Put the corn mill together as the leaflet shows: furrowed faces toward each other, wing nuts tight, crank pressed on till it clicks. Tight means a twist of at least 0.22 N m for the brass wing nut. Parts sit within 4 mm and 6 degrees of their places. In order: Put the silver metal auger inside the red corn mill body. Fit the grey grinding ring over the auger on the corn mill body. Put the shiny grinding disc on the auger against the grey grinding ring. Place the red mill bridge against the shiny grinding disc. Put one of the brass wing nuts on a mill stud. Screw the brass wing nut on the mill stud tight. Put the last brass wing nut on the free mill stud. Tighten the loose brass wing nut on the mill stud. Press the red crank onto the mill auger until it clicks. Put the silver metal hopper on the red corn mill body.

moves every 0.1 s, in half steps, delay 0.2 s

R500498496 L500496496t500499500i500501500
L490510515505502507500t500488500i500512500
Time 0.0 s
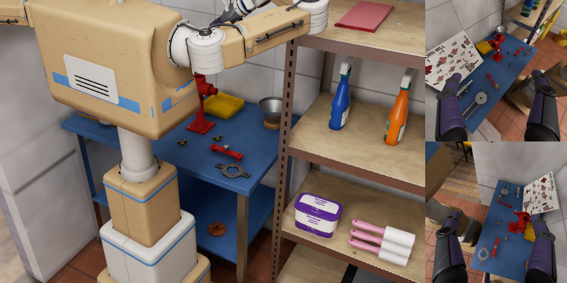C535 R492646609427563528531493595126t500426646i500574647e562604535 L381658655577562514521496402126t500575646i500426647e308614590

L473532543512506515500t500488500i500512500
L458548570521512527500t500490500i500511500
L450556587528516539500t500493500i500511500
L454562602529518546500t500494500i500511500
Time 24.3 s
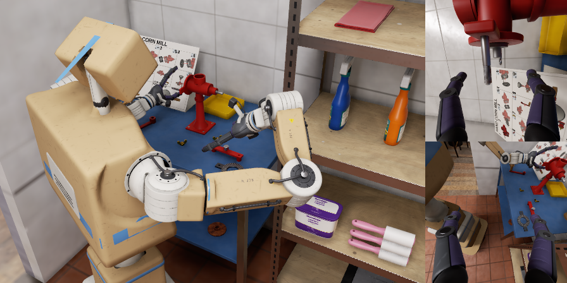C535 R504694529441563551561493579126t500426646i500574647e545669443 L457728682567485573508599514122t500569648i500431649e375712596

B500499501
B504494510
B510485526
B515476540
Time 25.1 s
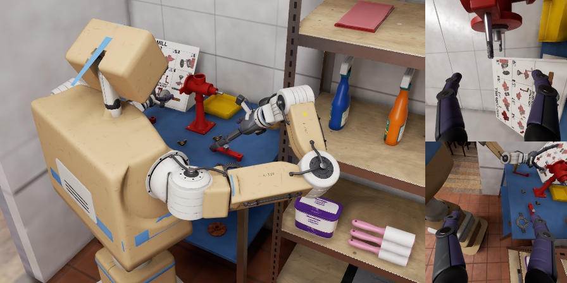C535 R509694533436563544552494585126t500426646i500574647e558669451 L447728680559485579506599515126t500575646i500426647e373712586

hold
hold
hold
hold
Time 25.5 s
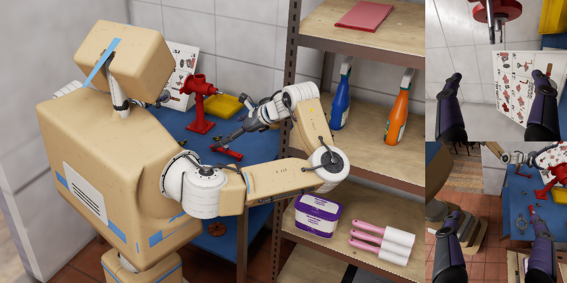C535 R509694534435563542549493587126t500426646i500574647e562669455 L442728679556484581506599515126t500575646i500426647e372712583

hold
hold
L497492490489500505500t500497500i500504500
L498488478479500512500t500487500i500512500
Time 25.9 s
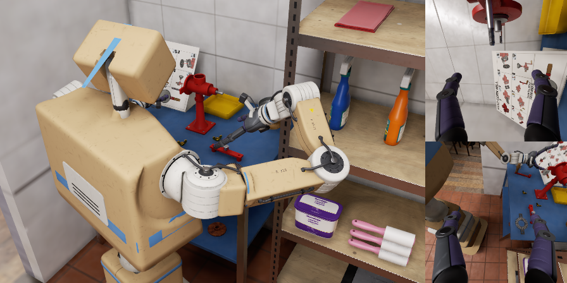C535 R510694534435563542549493587126t500426646i500574647e562669455 L443728679556485581506599515126t500575646i500426647e373712583

L517486454474500517500i500512500
L538490432470500519500t500490500i500511500
L556492414468500521500t500493500i500511500
L567496405468502521500t500494500i500511500
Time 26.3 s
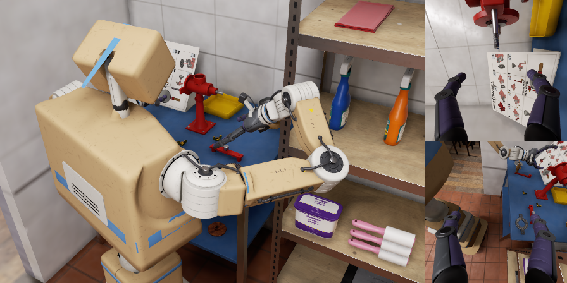C535 R509694534435563542549493587126t500426646i500574647e562669455 L444727675556499583498600502110t500564646i500437647e364705584

L573500402468502519500t500495500i500511500
L573502404468500519500t500494500i500511498e536510516
L566504413472500517500t500493500i500511493
L559504424476500515500t500492500i500512487
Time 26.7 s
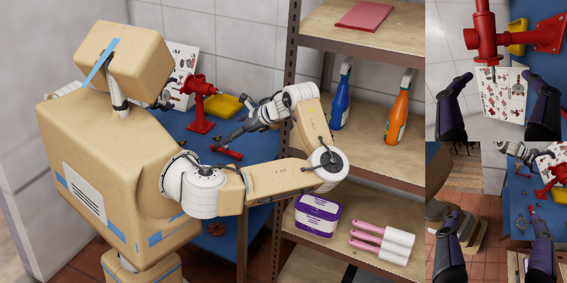C535 R510694534435563542549493587126t500426646i500574647e562669455 L457728655554527579484596478089t500556646i500450647e362701586

L549504435479500512500t500492498i500512486
L542504446481500510500t500492495i500511491
L538506452483500510500t500492492i500510496
L535508454485500510500t500490489i500507499
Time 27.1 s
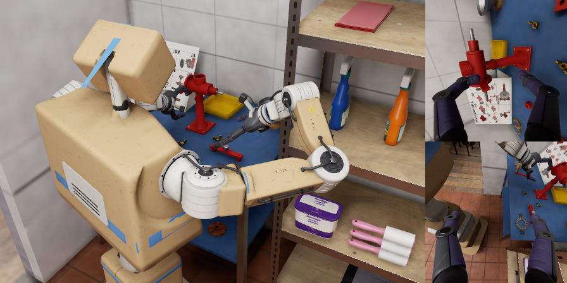C535 R510694534435563542549493587126t500426646i500574647e562669455 L469730638550547573473588461063t500546646i500467635e372706588

L535508456485500510500t500489489
L535510454483500510500t500491493
L542514444481498512500t500494497
L552518433476498515500t500495499
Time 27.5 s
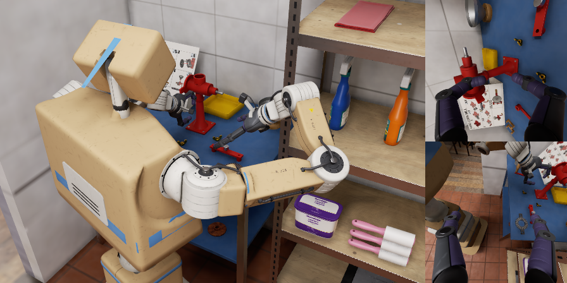C535 R510694534435563542549493587126t500426646i500574647e562669455 L477732629546558567468581451040t500533634i500476631e391721579

L561524418472498519500t500498501
L571532407465498522500t500497500
L575538404461498526500
L575546406459498528500t500498499
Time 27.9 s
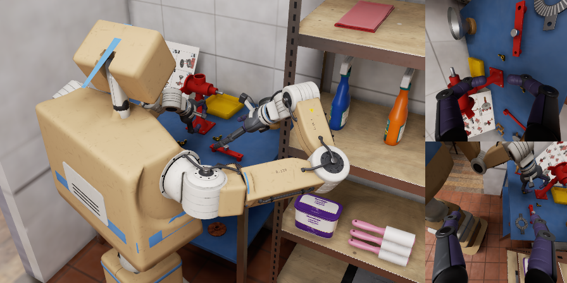C535 R510694534435563542549493587126t500426646i500574647e562669455 L487737615539574555461568438033t500526631i500477631e417728561

L566554417459498528500
L557558426459498526500
L543558442461498522500
L529556459466498520500
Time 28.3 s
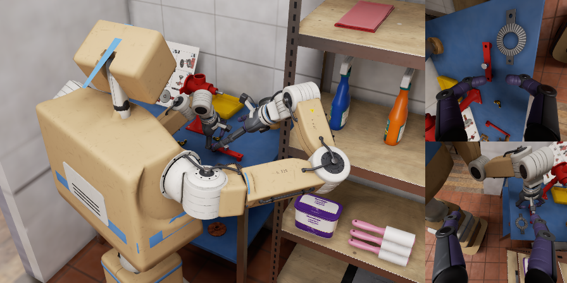C535 R510694534435563542549493587126t500426646i500574647e562669455 L503748594520593531451537421030t500524630i500477631e437721555

L515546477474498515500
L505534491481500510500
L498522498487500505500
L496512500494498501500
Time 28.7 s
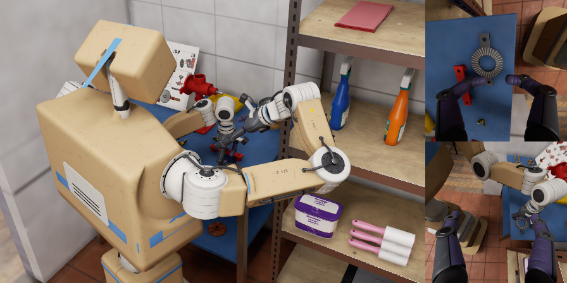C535 R510694534435563542549493587126t500426646i500574647e562669455 L510761584503600507449508415030t500523630i500477631e447711556

L496504502498500500500
hold
hold
hold
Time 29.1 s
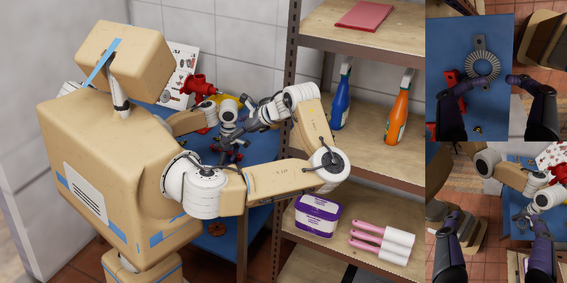C535 R510694534435563542549493587126t500426646i500574647e562669455 L510765584500600501449501414030t500523630i500477631e448709558

hold
hold
L494498501
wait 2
L496496500
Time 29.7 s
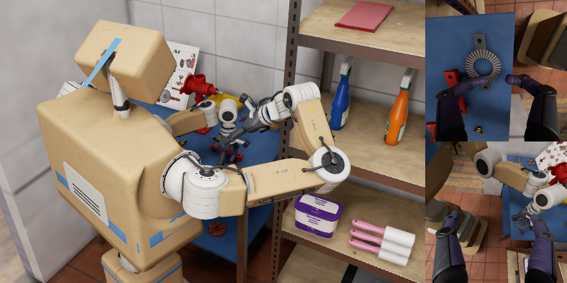C535 R510694534435563542549493587126t500426646i500574647e562669455 L510765584500600501449501414030t500523630i500477631e448709559

hold
L498498500
L498516500
L496538498498500500500
L496548498
L496548500
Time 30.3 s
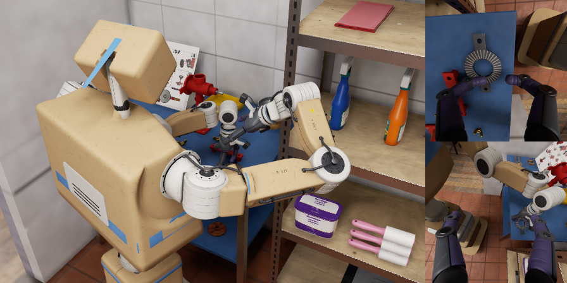C535 R510694534435563542549493587126t500426646i500574647e562669455 L510768584500600501448501414030t500523630i500477631e448709559

L496538500500498500500
L496528500
L496514500
hold
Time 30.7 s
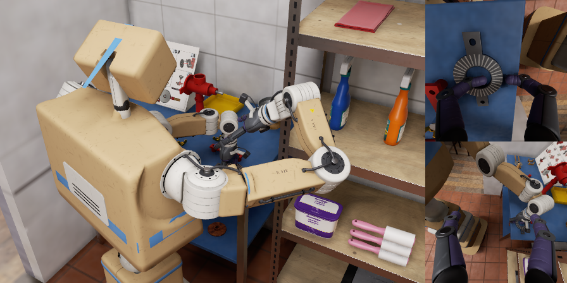C535 R510694534435563542549493587126t500426646i500574647e562669455 L510778584499600500449499414030t500523630i500477631e448707561

hold
L494502497
L494504497t500496501i500504501
hold
Li500504501
L496504496t500497500i500504500
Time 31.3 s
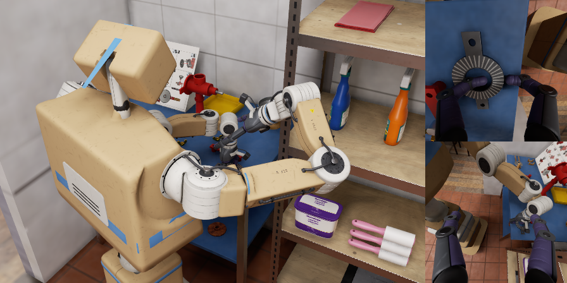C535 R510694534435563542549493587126t500426646i500574647e562669455 L510779585500600500449500414029t500523630i500478630e449707562

L499504494i500504500
L501504492t500503501i500504501
L503502492i500504501
Li500500501
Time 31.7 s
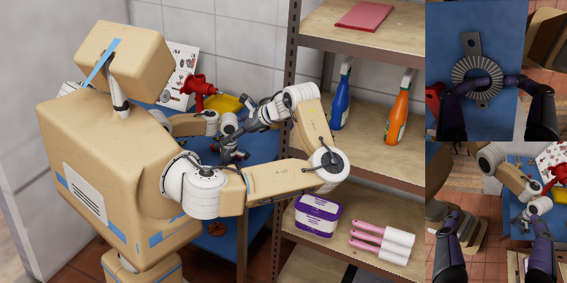C535 R510694534435563542549493587126t500426646i500574647e562669455 L510779584500600500449500414019t500519629i500483629e449706561

L497502494t500494499i500507497
Lt500487495i500516491
Lt500483491i500523485
Lt500485492
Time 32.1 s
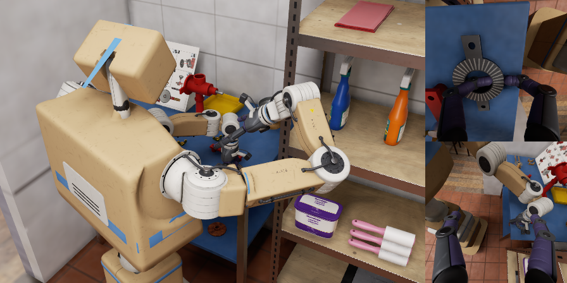C535 R510694534435563542549493587126t500426646i500574647e562669455 L511779584500600500449500414018t500520629i500486629e450705561

Lt500484492i500524484
Li500524485
L494492495
L494486495
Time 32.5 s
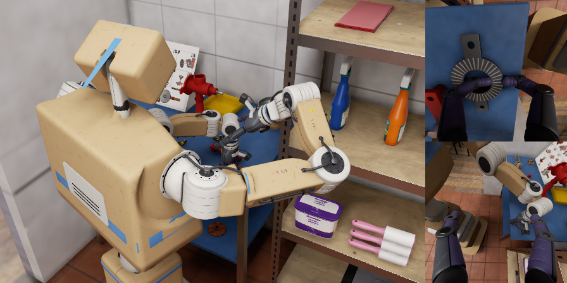C535 R510694534435563542549493587126t500426646i500574647e562669455 L511779584500600500449500414013t500516628i500486628e450705561

L496480498
L496476498
L494474497
L494472497i500525481e504492504
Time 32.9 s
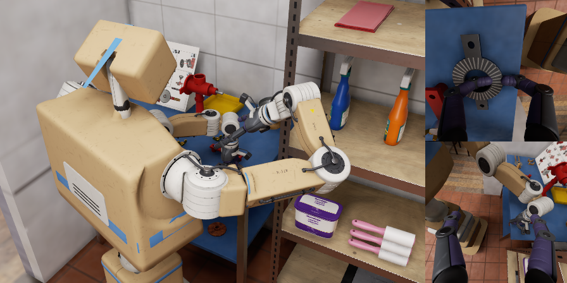C535 R510694534435563542549493587126t500426646i500574647e562669455 L511778584500600500449500414013t500516628i500486630e449706561

L496454498
L496438500
L496454498t500488494i500526478
L496478498t500490496i500527476
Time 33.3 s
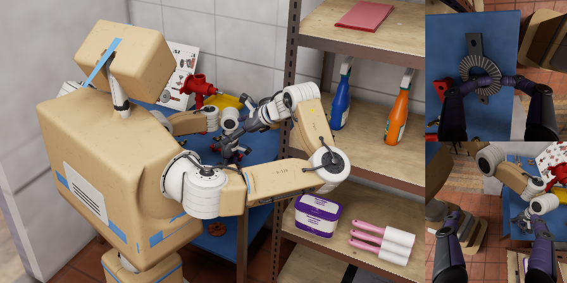C535 R510694534435563542549493587126t500426646i500574647e562669455 L511771584500600500449500414012t500514627i500486631e449707561

Lt500492498i500527477
L496494500
hold
Lt500492498i500527475
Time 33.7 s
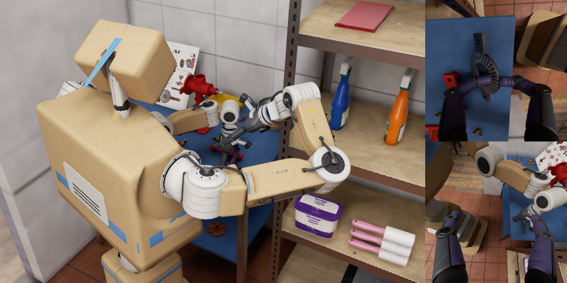C535 R510694534435563542549493587126t500426646i500574647e562669455 L511766584500600500449499414010t500512625i500485633e449707560

hold
Le506480517
Le511466527
Lt500493499i500527474e512456534
Le514448534
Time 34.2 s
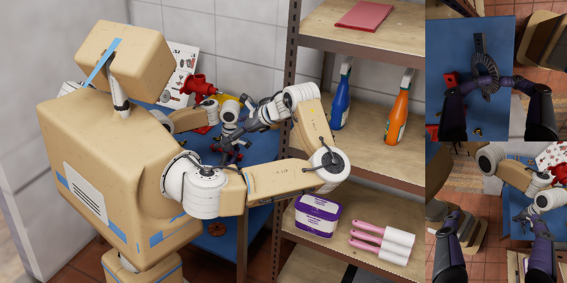C535 R510694534435563542549493587126t500426646i500574647e562669455 L511766584500600500449500414010t500512626i500486633e450706561

L496494500e517442530
Le519438524
L494494497t500493500i500527472e523436515
L496490496500504498500e522444504
